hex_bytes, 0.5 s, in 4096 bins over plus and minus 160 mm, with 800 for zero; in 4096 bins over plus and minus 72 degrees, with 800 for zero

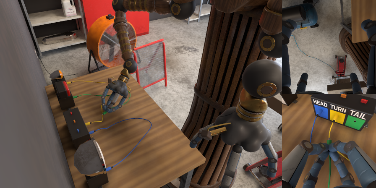R -203 833 883, -47 61 -64, -31 57 76, 7, tips 0 -13 177, 12 0 176, 1 13 177, -13 -2 177. L 256 543 365, 1 100 0, -89 0 45, 195, tips 0 110 179, 110 0 179, 0 -110 179, -110 0 179. Camera 898, -1 63 77, 100 1 0

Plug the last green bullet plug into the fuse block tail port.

A859069946848B594FFFF800800800800800800800800800800800800803805800800800801000800800800800800800800800800800800800
